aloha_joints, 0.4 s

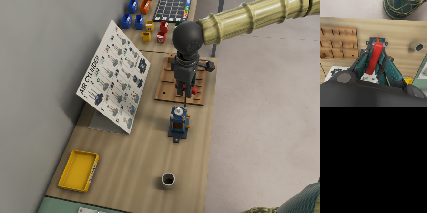R joints 153 40 47 107 -47 -84 42, 632 -204 246, 1 0 -100, -9 100 0, 16. Torso joints 453. Base. Camera 403 275 921, 33 -46 -83, -86 -51 -7
[2.667, 0.695, 0.821, 1.869, -0.820, -1.470, 0.729, 0.15, 0.453, 0.000, 0.000, 0.000]

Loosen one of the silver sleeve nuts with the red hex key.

[2.539, 0.769, 0.999, 1.863, -0.897, -1.568, -0.097, 0.00, 0.453, 0.000, 0.000, 0.000]
